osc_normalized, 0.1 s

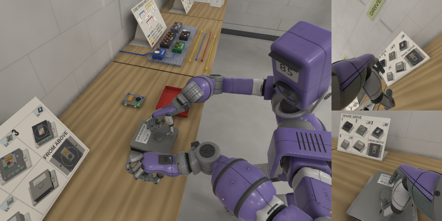R 572 127 946, -1 46 -89, 100 1 0, 31, tips 16 15 107, 16 79 108, 6 44 74, -10 40 66. L 557 372 1031, 50 30 -81, -82 -14 -56, 32, tips 16 -14 108, 16 -79 109, 6 -44 74, -10 -40 66. Base. Camera 411 643 1603, 18 -70 -69, -96 -28 4

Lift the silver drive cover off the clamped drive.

[0.000, 0.000, 0.000, 0.000, 0.000, 0.000, 0.35, 0.000, 0.000, 0.000, 0.000, 0.000, 0.000, 0.000, 0.000, 0.000, 0.000, 0.000, 0.000, 0.018, -0.006, -0.019, 0.029, 0.021, -0.008, 0.33, 0.000, 0.000, 0.000, 0.000, 0.000, 0.000, 0.000, 0.000, 0.000, 0.000, 0.000, 0.000, 0.000, 0.000, 0.000]
